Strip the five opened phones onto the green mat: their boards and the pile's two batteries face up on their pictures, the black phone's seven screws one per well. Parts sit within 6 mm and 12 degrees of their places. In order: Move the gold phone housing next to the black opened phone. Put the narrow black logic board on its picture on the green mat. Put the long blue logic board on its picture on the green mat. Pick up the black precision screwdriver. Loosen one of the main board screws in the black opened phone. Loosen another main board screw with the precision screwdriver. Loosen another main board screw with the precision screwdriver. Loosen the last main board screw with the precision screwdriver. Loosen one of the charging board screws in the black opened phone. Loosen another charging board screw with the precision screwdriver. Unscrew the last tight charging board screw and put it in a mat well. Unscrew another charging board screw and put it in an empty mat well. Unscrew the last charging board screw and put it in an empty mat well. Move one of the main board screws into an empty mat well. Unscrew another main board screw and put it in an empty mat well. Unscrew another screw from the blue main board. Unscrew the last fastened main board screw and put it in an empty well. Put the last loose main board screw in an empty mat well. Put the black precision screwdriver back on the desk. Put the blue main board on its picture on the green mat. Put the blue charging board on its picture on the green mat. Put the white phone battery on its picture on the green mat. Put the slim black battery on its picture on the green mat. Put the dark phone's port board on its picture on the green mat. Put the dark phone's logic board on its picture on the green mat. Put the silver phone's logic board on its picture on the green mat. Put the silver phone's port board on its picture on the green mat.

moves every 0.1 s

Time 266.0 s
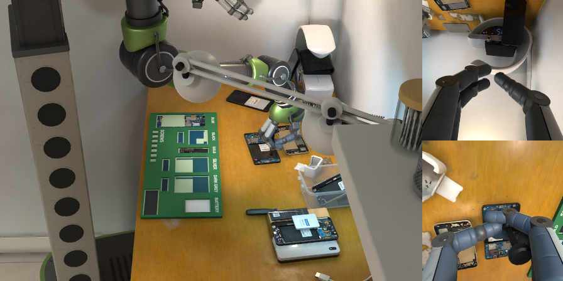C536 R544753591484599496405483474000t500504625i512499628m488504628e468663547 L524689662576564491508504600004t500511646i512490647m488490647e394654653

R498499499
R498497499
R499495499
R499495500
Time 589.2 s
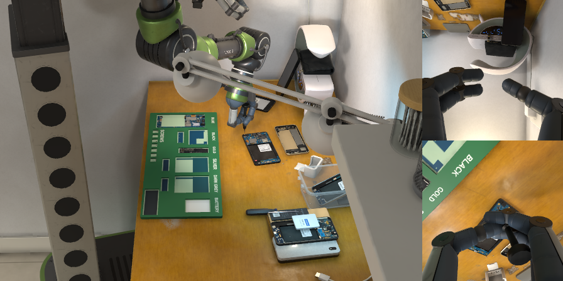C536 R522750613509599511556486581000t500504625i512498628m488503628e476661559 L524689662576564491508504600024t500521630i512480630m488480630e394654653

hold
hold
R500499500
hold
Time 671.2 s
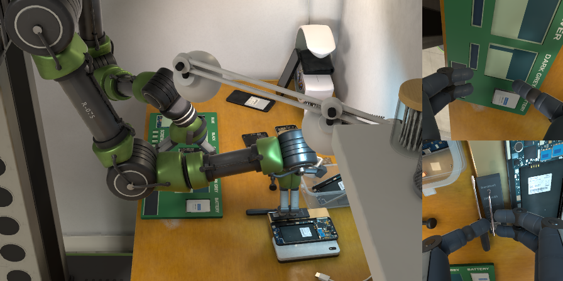C536 R544756534500600500504500400005t500488629i512510630m488511631e459711514 L483749563487599498599513510049t500534630i512468631m488468630e422716628

R500511501500500500500
R500507500
R499505500
R499503500
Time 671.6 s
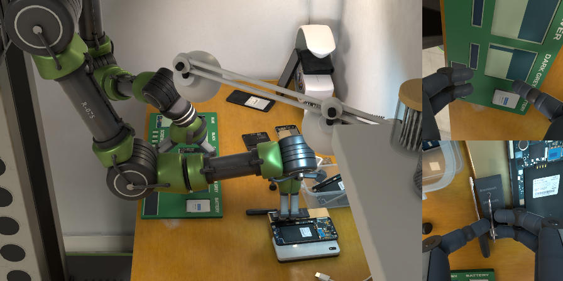C536 R544759534500600500505500400005t500488629i512510630m488511631e459711514 L483749563487599498599513510049t500534630i512468631m488468630e422716628

hold
hold
hold
R499501500
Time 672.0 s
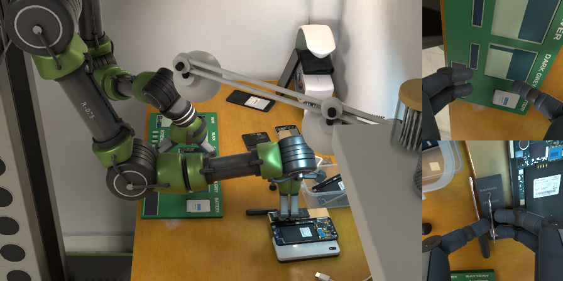C536 R544759534500600500505500400005t500488629i512510630m488511631e459711514 L483749563487599498599513510049t500534630i512468631m488468630e422716628

hold
hold
Rt500499501
hold
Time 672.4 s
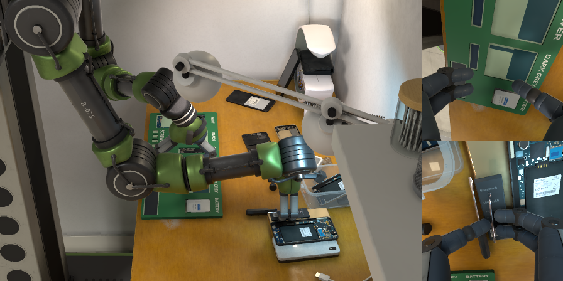C536 R544759534500600500505500400005t500489629i512510630m488511631e459711514 L483749563487599498599513510049t500534630i512468631m488468630e422716628

hold
hold
Rt500504501i500495500m500495500
hold
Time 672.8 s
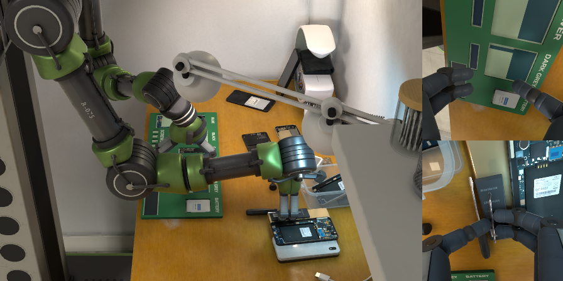C536 R544759534500600500505500400001t500491629i512508630m488508631e459711514 L483749563487599498599513510049t500534630i512468631m488468630e422716628

Rt500504500i500495500m500495499
Rt500501500i500499500m500499499
Rt500502499i500498499m500498499
hold
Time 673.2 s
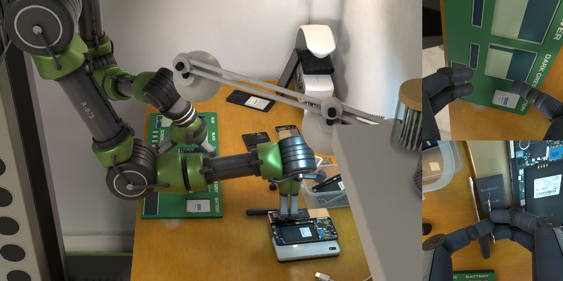C536 R544760534500600500505500400000t500493628i512506630m488506630e459711514 L483749563487599498599513510049t500534630i512468631m488468630e422716628

hold
Ri500499500m500499500
Rt500499500i500501500m500501500
Rt500498500i500502500m500502500
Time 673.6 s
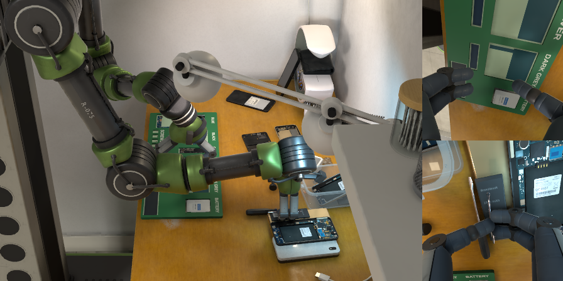C536 R544760534500600500504500400000t500494628i512506630m488506630e459711514 L483749563487599498599513510049t500534630i512468631m488468630e422716628

Rt500496501i500503500m500503500
Rt500496501i500504500m500504500
hold
Rt500497501
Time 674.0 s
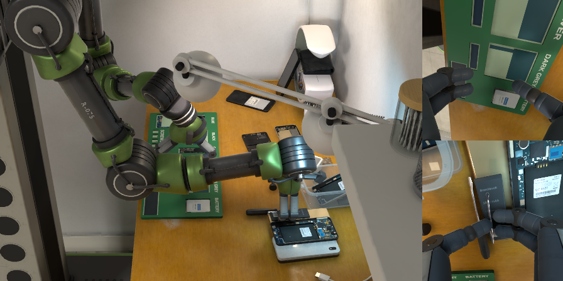C536 R544760534500600500504500400002t500491628i512510630m488510630e459711514 L483749563487599498599513510049t500534630i512468631m488468630e422716628

Rt500497501
R500498501t500497501
R500497501
R500493501t500498501
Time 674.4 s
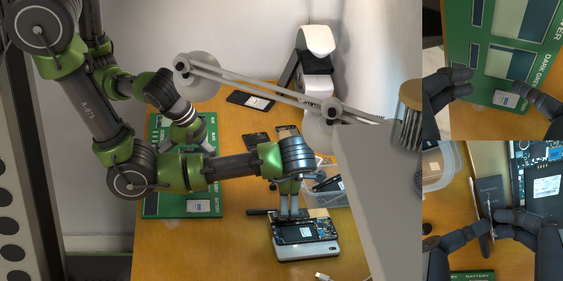C536 R544759534500600500505500400005t500488629i512510630m488510630e459711514 L483749563487599498599513510049t500534630i512468631m488468630e422716628

R499488500t500500501
R499483500
R499479500
R499481500i500501500
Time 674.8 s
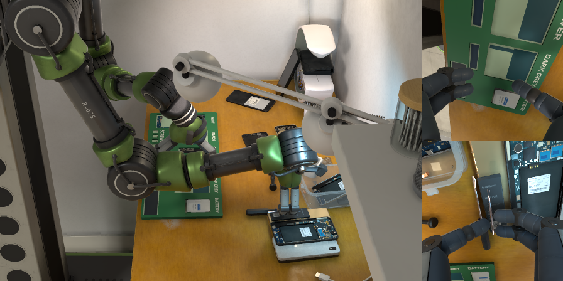C536 R544754534500600500504500400005t500488630i512510630m488510630e459711514 L483749563487599498599513510049t500534630i512468631m488468630e422716628

hold
R499494500m500501500
hold
hold
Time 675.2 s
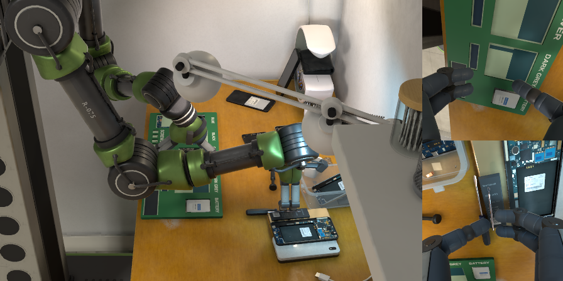C536 R544752534500600500505500400006t500488630i512511630m488511630e460710514 L483749563487599498599513510049t500534630i512468631m488468630e422716628

hold
R500506501
R500512501
R499516502
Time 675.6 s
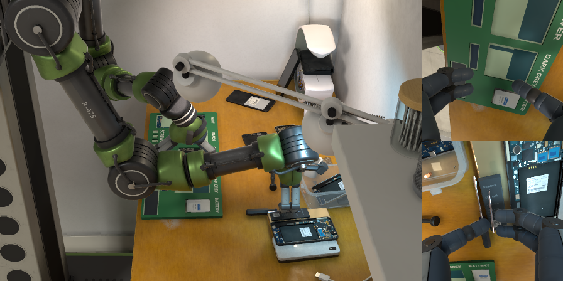C536 R544754534500600500504500400006t500488630i512511630m488511630e460710514 L483749563487599498599513510049t500534630i512468631m488468630e422716628

R499515501
R499512501
R499509501
R499507501
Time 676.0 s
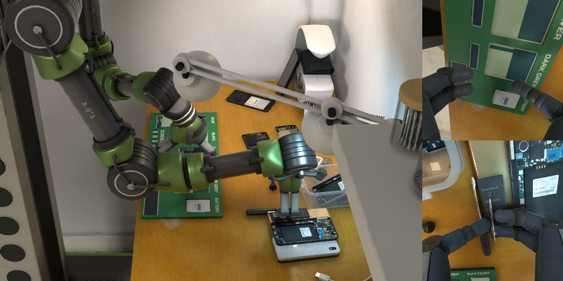C536 R544758534500600500505500400006t500488630i512511630m488511630e459711514 L483749563487599498599513510049t500534630i512468631m488468630e422716628

R499506500
hold
hold
hold
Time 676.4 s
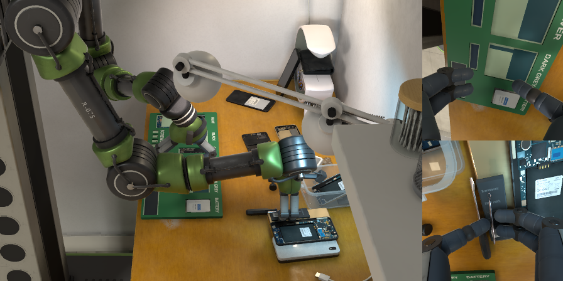C536 R544760534500600500505500400006t500488630i512511630m488511630e459711514 L483749563487599498599513510049t500534630i512468631m488468630e422716628

R499501500
hold
R499502501
hold
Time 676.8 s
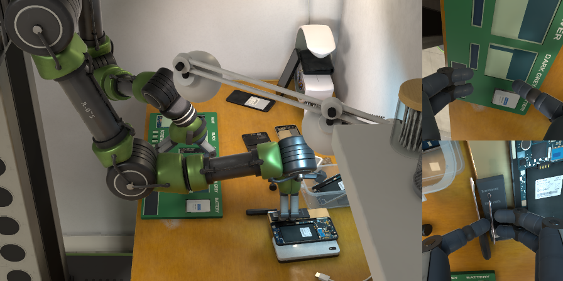C536 R544760534500600500504500400006t500488630i512511630m488511630e459711514 L483749563487599498599513510049t500534630i512468631m488468630e422716628

hold
R499501500m500500501
Ri500500501
hold
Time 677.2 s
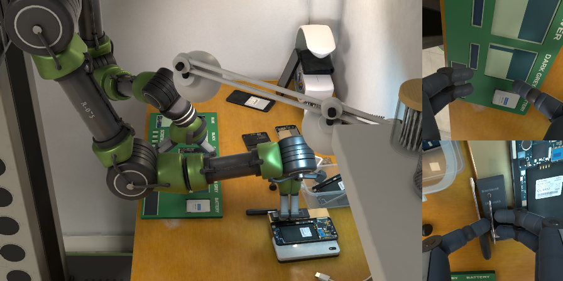C536 R544760534500600500504500400006t500488630i512511630m488511630e459711514 L483749563487599498599513510049t500534630i512468631m488468630e422716628

Rt500505500i500496501m500495501
Ri500495500
Rt500500499i500495500m500495500
Rt500501499i500500499m500500499
